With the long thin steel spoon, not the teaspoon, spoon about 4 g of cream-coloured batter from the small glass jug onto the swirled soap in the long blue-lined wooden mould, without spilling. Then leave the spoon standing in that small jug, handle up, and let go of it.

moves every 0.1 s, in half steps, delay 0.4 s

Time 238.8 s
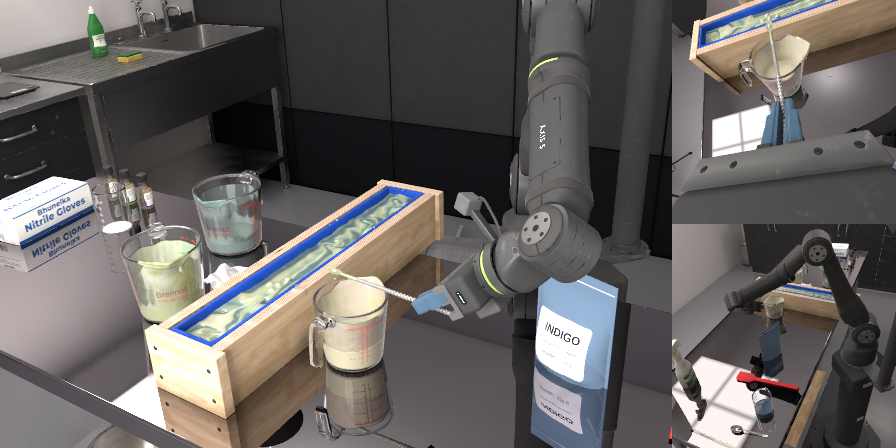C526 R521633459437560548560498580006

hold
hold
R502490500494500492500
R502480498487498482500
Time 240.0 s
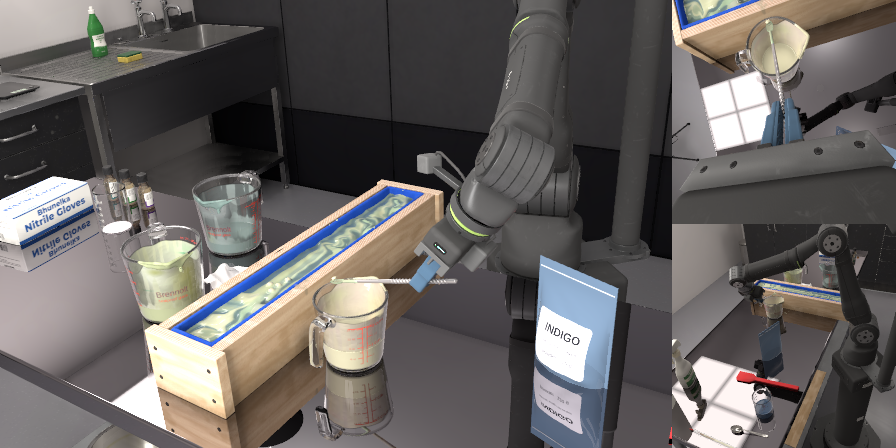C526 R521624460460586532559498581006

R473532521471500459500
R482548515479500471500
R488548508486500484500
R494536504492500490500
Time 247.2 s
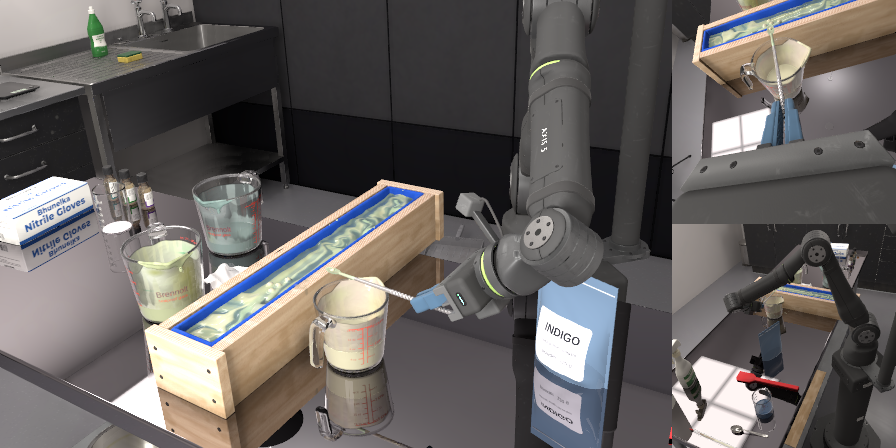C526 R520633460435558550559498580006

R439502544
R445506538
R453508533500500498500
R465488527488500484500
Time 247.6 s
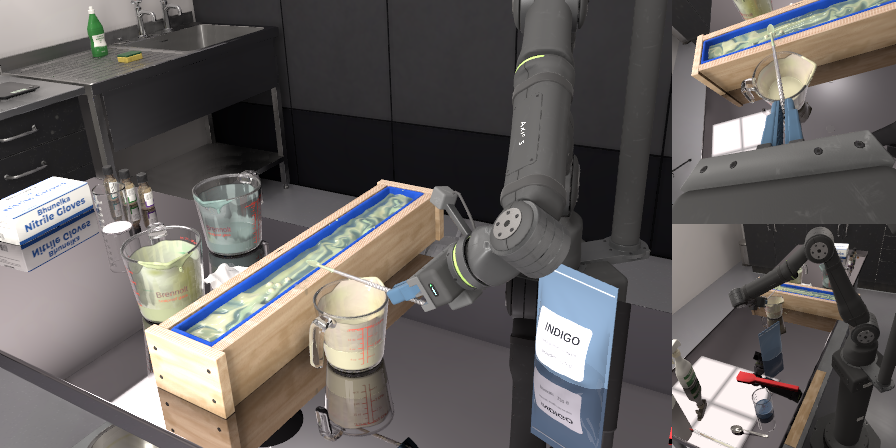C526 R511633466435557550559498580006

R475464519475500467500
R480448515465500453500
R480446513461500447500
R473444517458500445500
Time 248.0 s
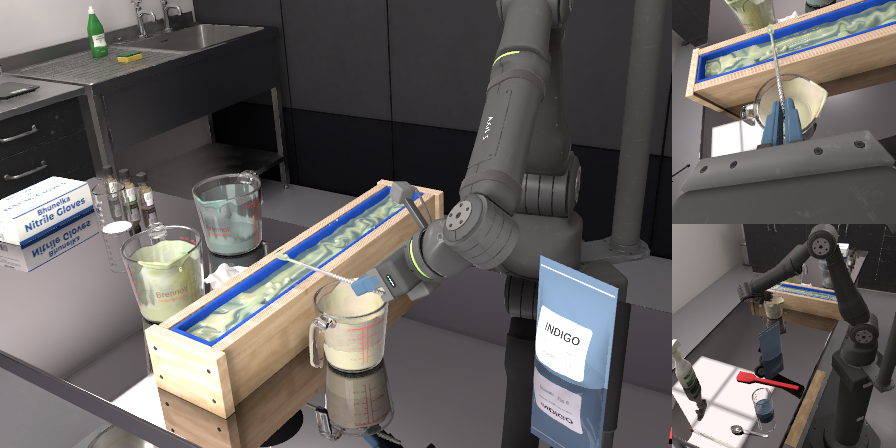C526 R499634475435558550560498580006

R469448521458500445500
R463452527460500445500
R461456529461500451500
R471474519475500467500
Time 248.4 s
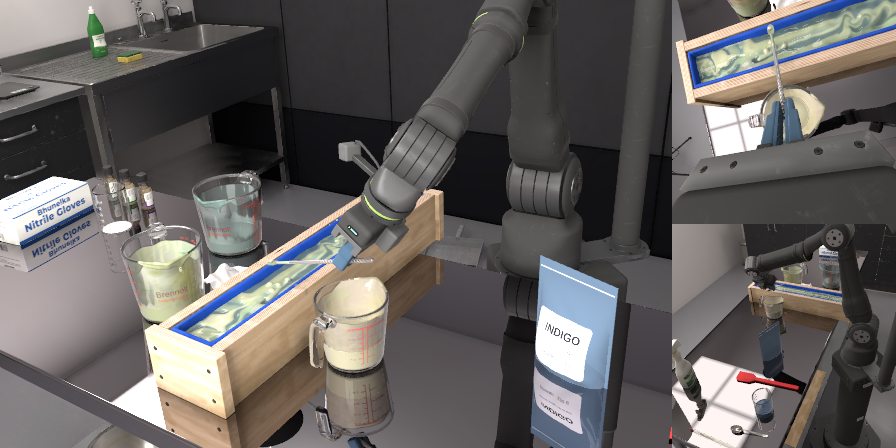C526 R494624479458584533559497581006

R490490508
R498498500498500496500
R502498500500500500500
R504488496502500502500
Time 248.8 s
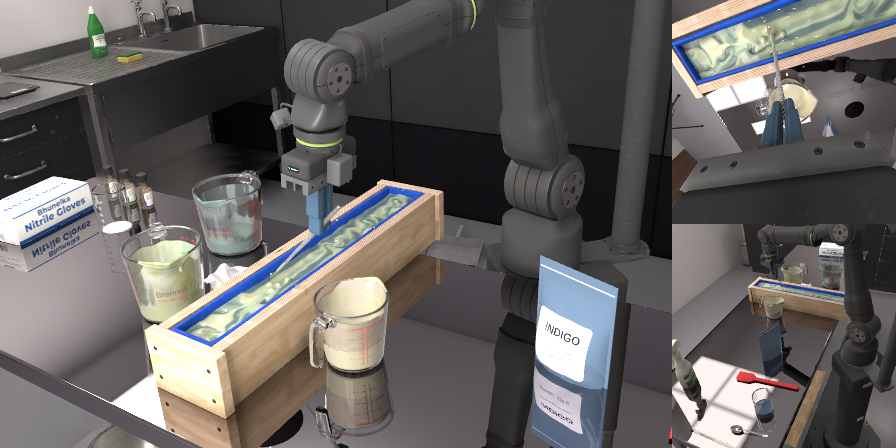C526 R487614484496600504558499581006

R514474490504500504500
R537470475504500504500
R561476456
R580486442
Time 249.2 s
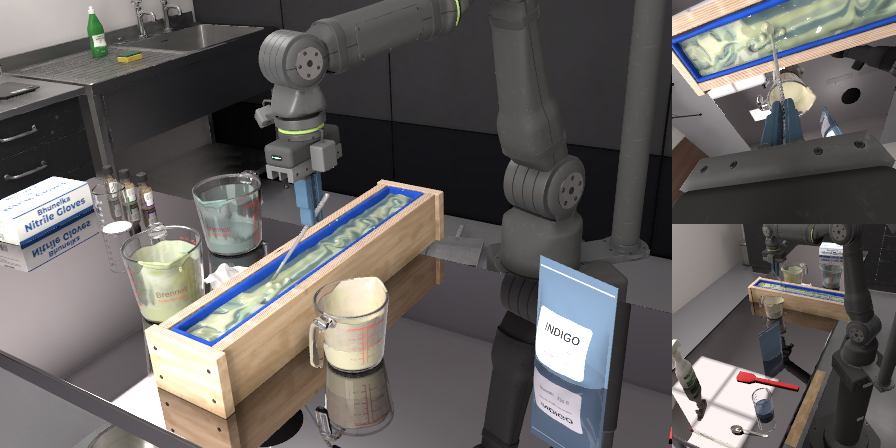C526 R485612485502600500558499581006

R592496435
R592506435498500498500
R580520442494500494500
R545550469488500484500
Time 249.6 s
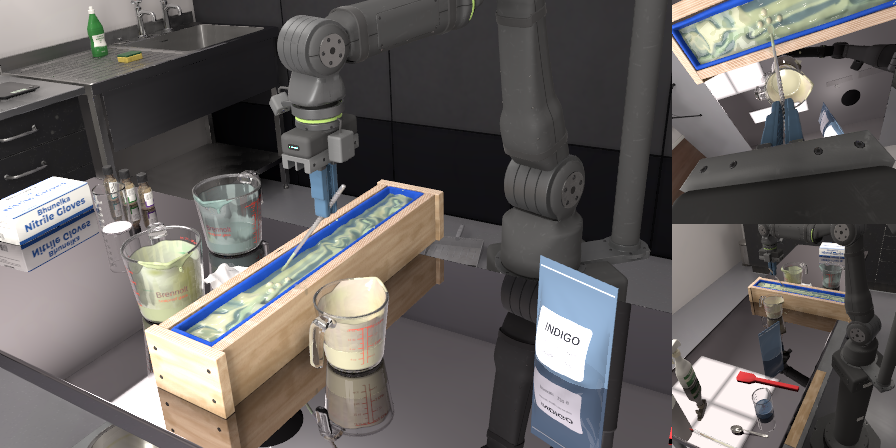C526 R493607480499600502558499581006

R508574496483500475500
R488578508483500477500
R488570508486500484500
R492554506492500490500
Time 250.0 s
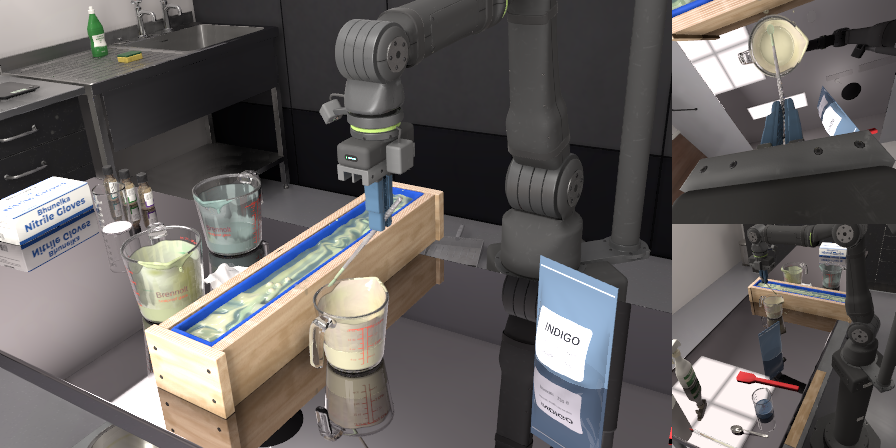C526 R511608466501600501558499582006

R496536504496500494500
R498518502
R500510500504500504500
R510520490525500533500
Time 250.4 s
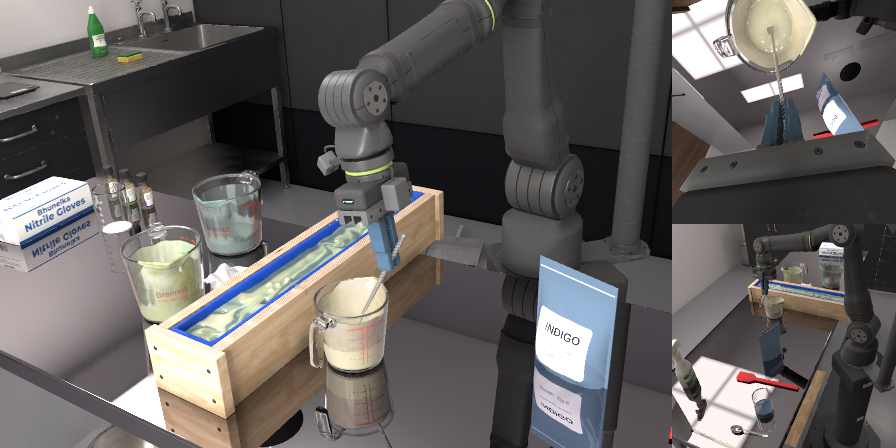C526 R512624466516598490558499582006

R523530481548500565500
R537520469562500584500
R545510463565500590500
R535524473567498592500
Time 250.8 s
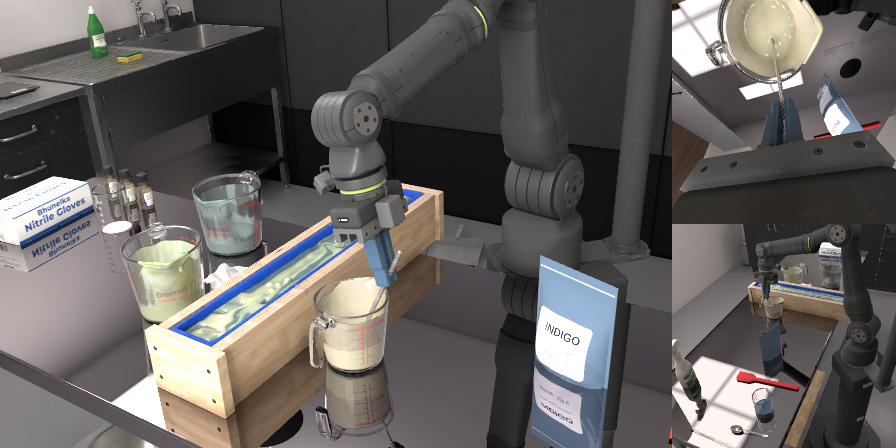C526 R511629467517598489558499582006

R516534488560498586500
R512506492536498555500
R512470492513500520500
R506468498
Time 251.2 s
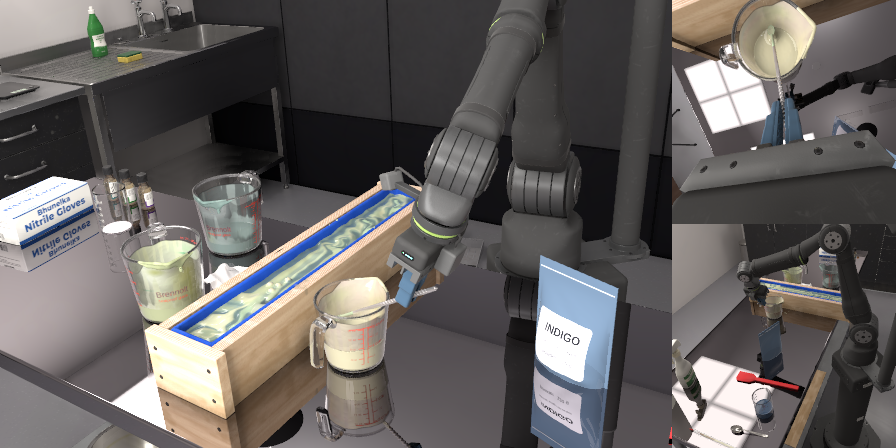C526 R518634461464588530559497581006

hold
R500500500
hold
hold
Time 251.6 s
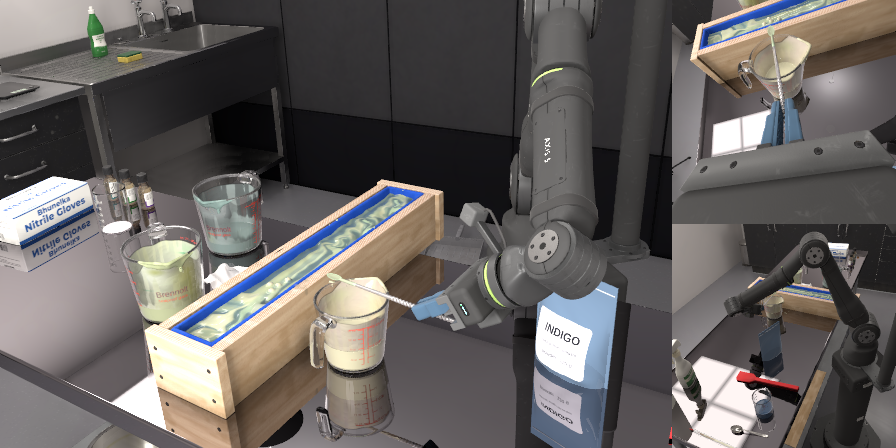C526 R521634459434555550559498581006

hold
hold
hold
hold
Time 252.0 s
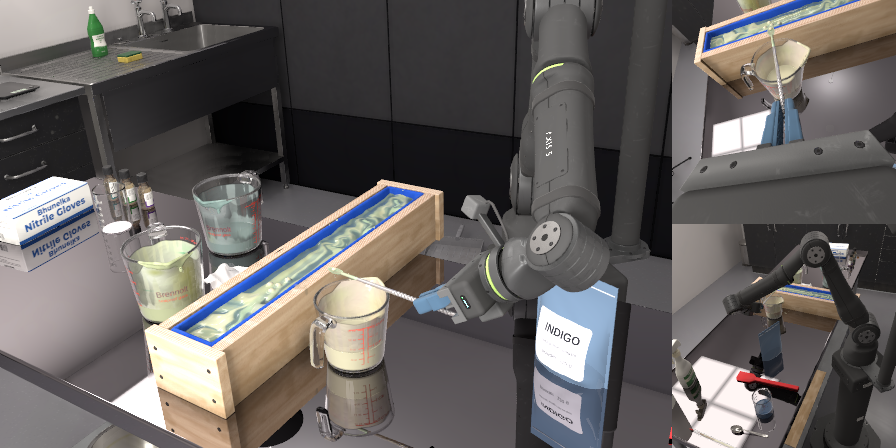C526 R521633459434556550560498580006

hold
hold
hold
hold
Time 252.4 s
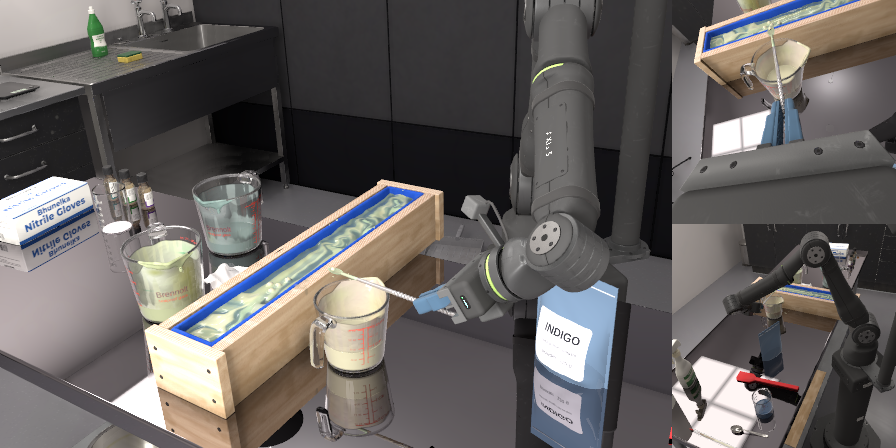C526 R521633459434556550560498580006

hold
R496498502
R490496506
R480496515
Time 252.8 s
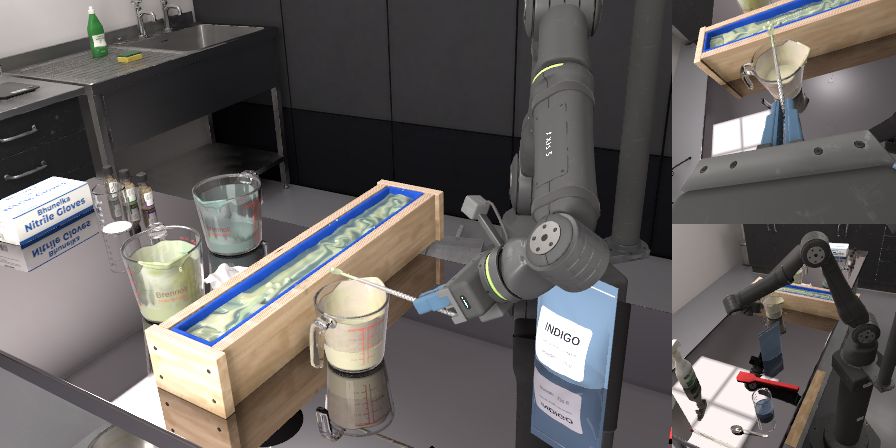C526 R521633459434556550560498580006

R469498523
R455498533
R447500539
R441500544
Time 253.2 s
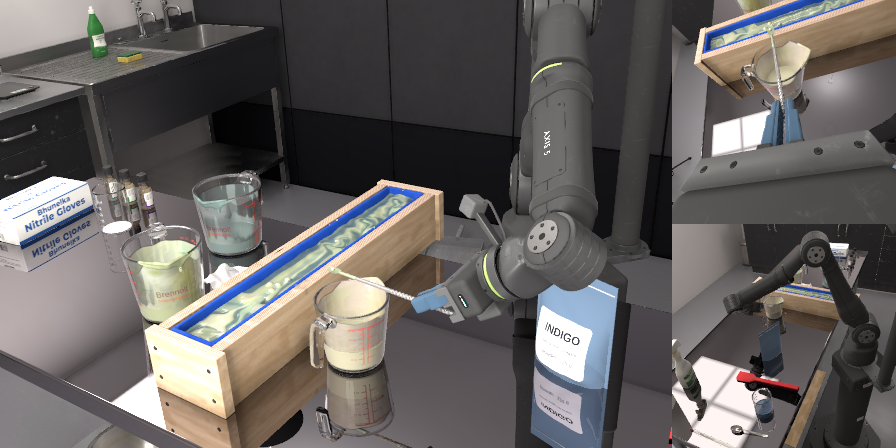C526 R520633460434556550560498580006

R441502544
R447506541
R453508535498500498500
R463488527488500484500
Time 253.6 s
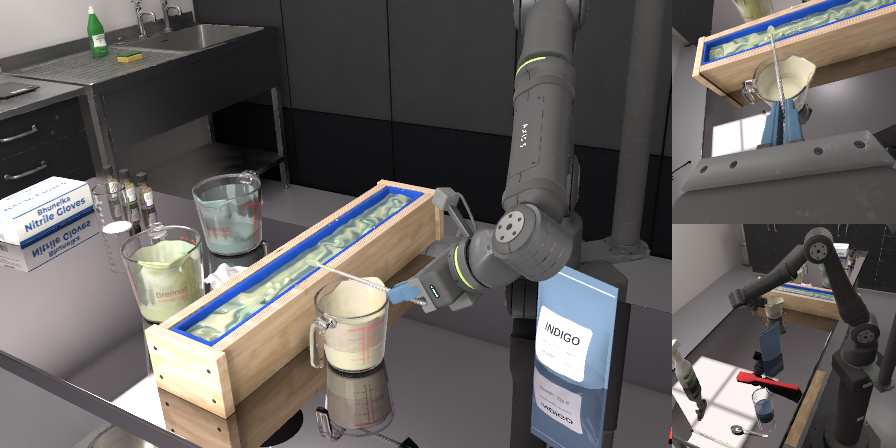C526 R511633466434556550560498580006

R473464519475500465500
R482448515465500453500
R480444515459500447500
R473444517458500445500
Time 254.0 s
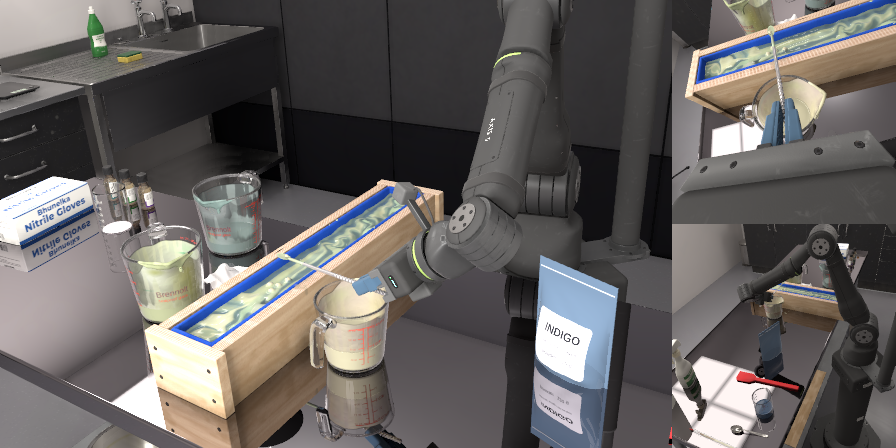C526 R500634475434556550560498580006

R467448521458500445500
R463452527460500445500
R461458529463500451500
R471474519475500467500
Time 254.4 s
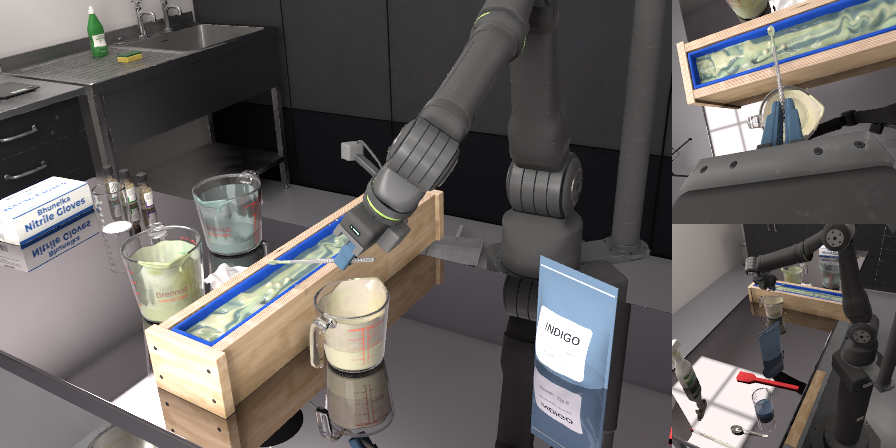C526 R495624479457584534559497581006

R488488508488500486500
hold
R502498500
R506486496502500502500
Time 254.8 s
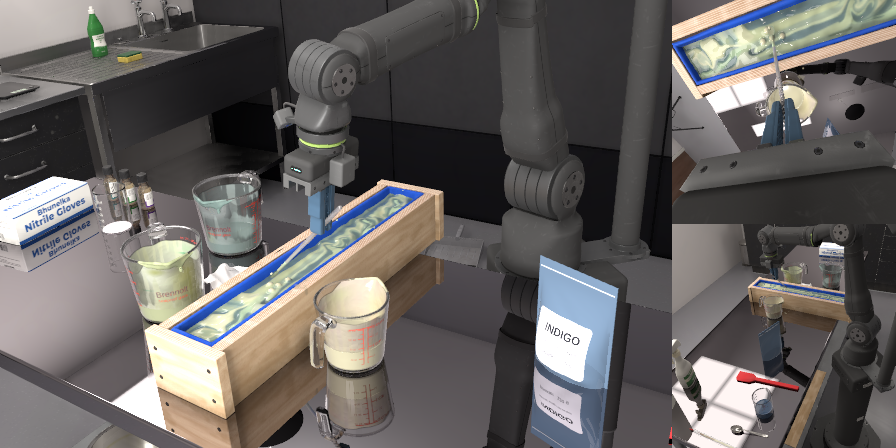C526 R487614484494600506558498581006

R514474490504500504500
R537472473
R559476456502500502500
R580486440
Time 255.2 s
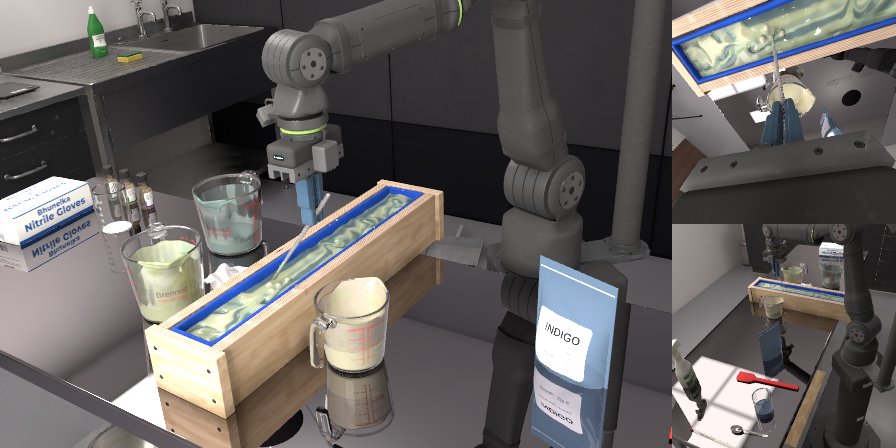C526 R486612485501600501558499581006

R590496433
R592506435498500498500
R580520444494500492500
R543550467488500484500
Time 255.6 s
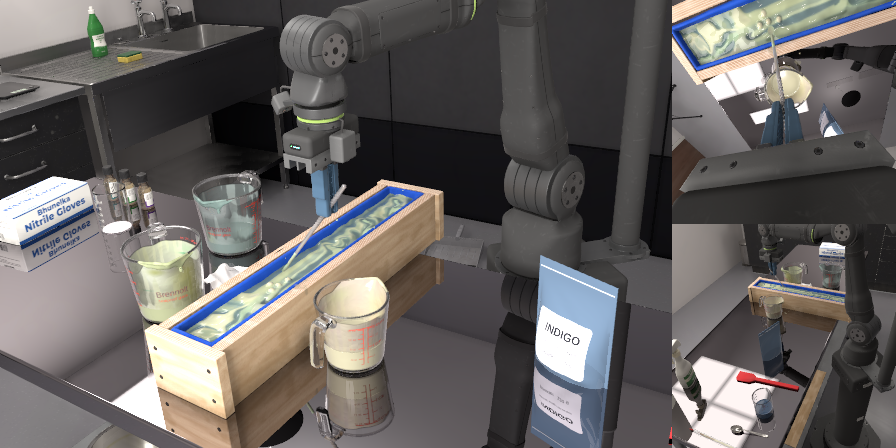C526 R493607480498600503558499581006

R504576494485500478500
R488580508485500478500
R490566510486500484500
R492552506490500490500
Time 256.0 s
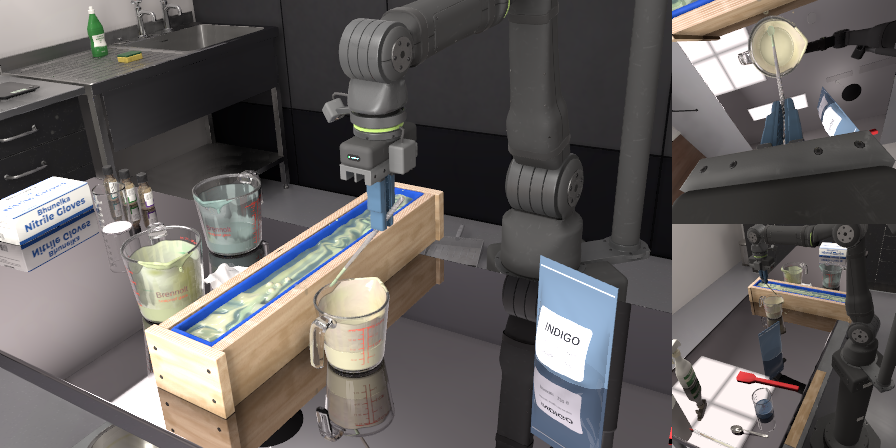C526 R512608466500600501558499581006

R494536504496500494500
R498520502498500498500
R500512500504500506500
R510520492527500533500
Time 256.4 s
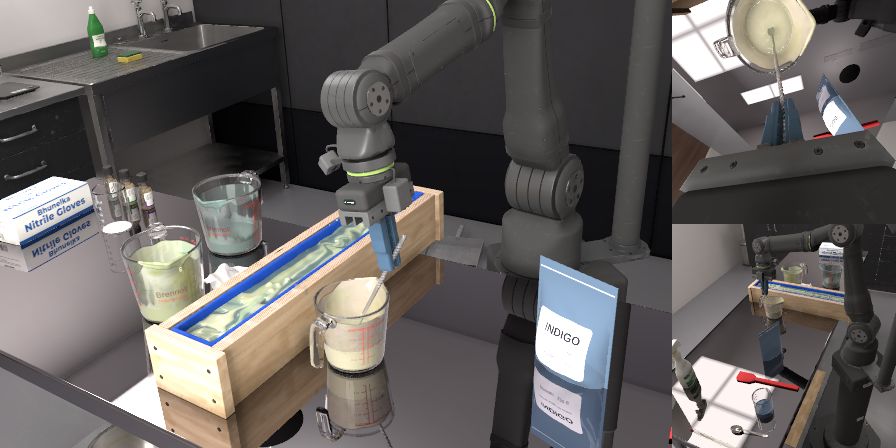C526 R512624466515598491558499582006

R523528479550500563500
R539520467562498584500
R545512463565498592500
R533524475563500592500
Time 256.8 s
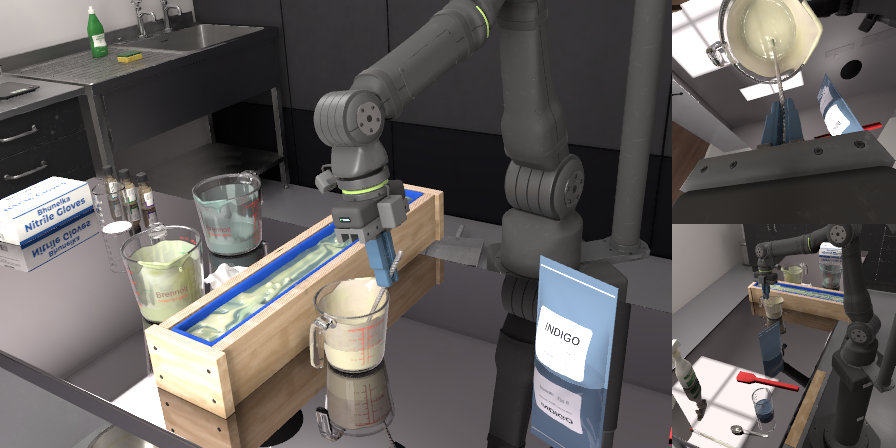C526 R511629467516598490558499582006

R518534487560500586500
R512504492539498553500
R510470494
R506470498500500502500
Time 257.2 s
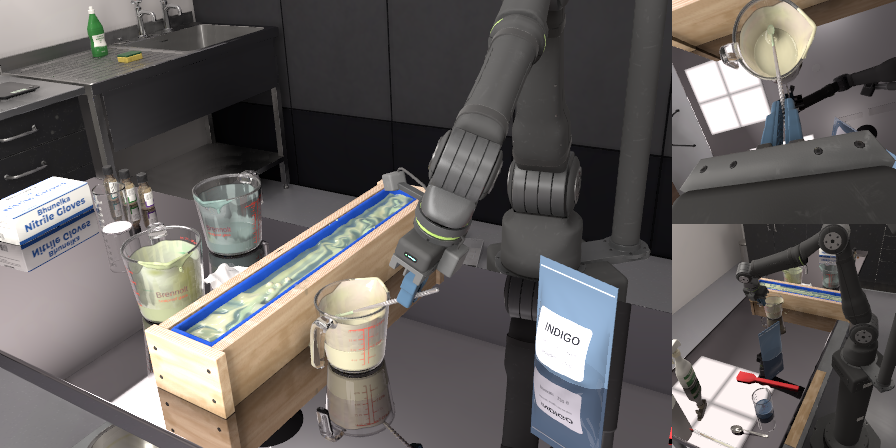C526 R518634461463588531559496581006

hold
R500498500
hold
R500500500
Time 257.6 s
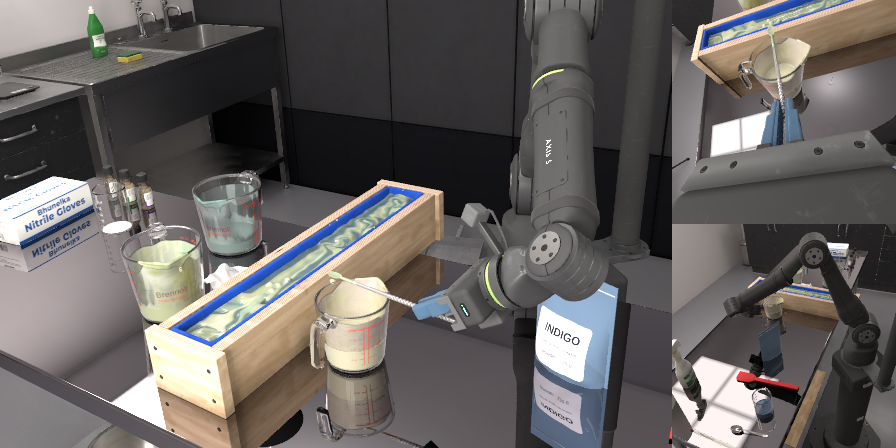C526 R521634459433555551559497581006

hold
hold
hold
hold
